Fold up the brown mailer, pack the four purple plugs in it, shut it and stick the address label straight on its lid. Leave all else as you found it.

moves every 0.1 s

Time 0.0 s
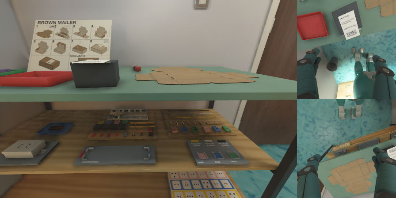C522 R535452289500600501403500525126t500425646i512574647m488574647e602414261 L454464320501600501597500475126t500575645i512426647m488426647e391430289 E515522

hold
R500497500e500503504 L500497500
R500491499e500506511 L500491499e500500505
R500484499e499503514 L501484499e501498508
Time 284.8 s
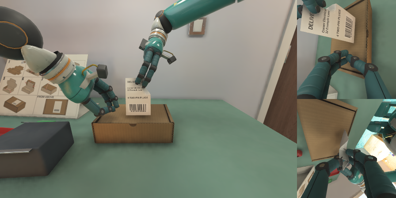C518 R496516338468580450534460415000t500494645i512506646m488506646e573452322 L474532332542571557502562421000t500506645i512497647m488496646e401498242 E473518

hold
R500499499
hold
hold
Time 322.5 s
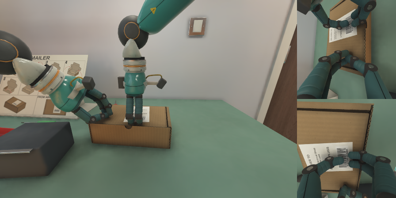C518 R493544328500600504500504400009t500486628i512512629m488512629e553441319 L469537332548570552493563422000t500505644i512498646m488498646e400501239 E473518

R504483498t500499501 L497487501
R508476498500501502500t500496501i500505501m500505501 L494477500t500504500i500496500m500497500e493485501
R515477494501501504500t500489501i500512500m500512501 L491476497t500517501i500483501m500483501e491483498
R523480492501501505500t500484501i500516500m500516500 L486477495t500521501i500474501m500479500
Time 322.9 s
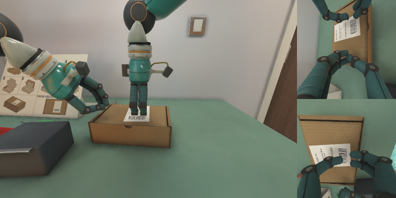C518 R497535327497600504499504400019t500482630i512517631m488517631e561435317 L466529331548571551493562422000t500510645i512494646m488495647e397495239 E473518

R529480490501501506500t500486501i500513500m500513500 L481476494t500521501i500477500m500475500
R534483488501501507500i500508500 L478479492t500513500i500484500
R534483487501501508500e561503485 L477479492
R534483488501502508500 L476478492
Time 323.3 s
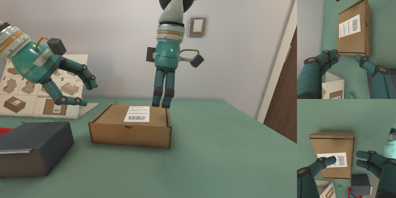C518 R511526322486599507497506400045t500468631i512530631m488530631e585432312 L457519328548571552493562422042t500531645i512471647m488471647e391489234 E473518

R535483488501502508500t500500499 L476478493
R535483488501501508500t500501499 L476478492
R535483487501501508500 L478479492
R534483487501502508500 L486488495
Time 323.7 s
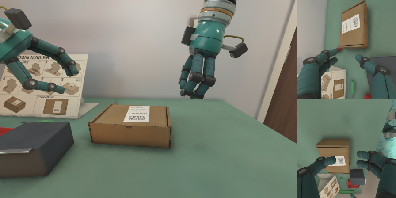C518 R526518317474596509494508401045t500468630i512530631m488530631e612438298 L446509324548571552493562422044t500531645i512470647m488470647e386484229 E473518

R531484489501502508500 L496497499
R520491493501501505500 L500501501
hold
hold
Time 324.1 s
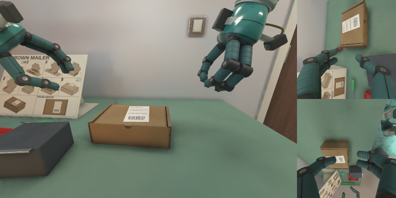C518 R535513314466593512491509401045t500468630i512530631m488530631e625447286 L445507324548571552493562422044t500531645i512470647m488470647e386484228 E473518

hold
hold
hold
R501500500
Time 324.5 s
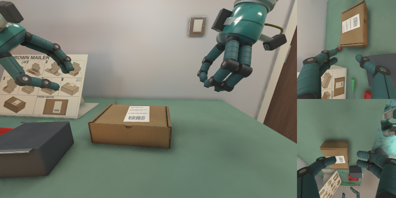C518 R535513314467594511491509401045t500468630i512530631m488530631e625447286 L445508324548571551493562422044t500531645i512470647m488470647e386484228 E473518

L500501499
R500500499
hold
hold
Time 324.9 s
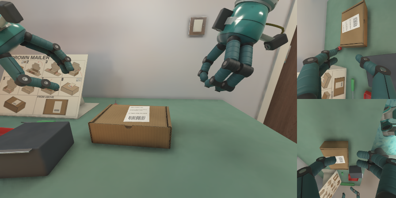C518 R535513314467594511491509401045t500468630i512530631m488530631e625447286 L445508324548571551493562422044t500531645i512470647m488470647e386484228 E473518

hold
hold
hold
hold
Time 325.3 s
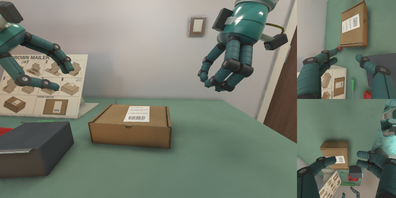C518 R535513314467594511491509401045t500468630i512530631m488530631e625447286 L445508323548571551493562422044t500531645i512470647m488470647e386484228 E473518

hold
hold
hold
hold
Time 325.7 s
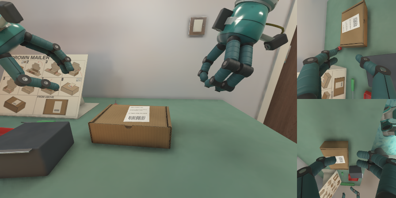C518 R535513314467594511491509401045t500468630i512530631m488530631e625447286 L445508323548571551493562422044t500531645i512470647m488470647e386484228 E473518

done
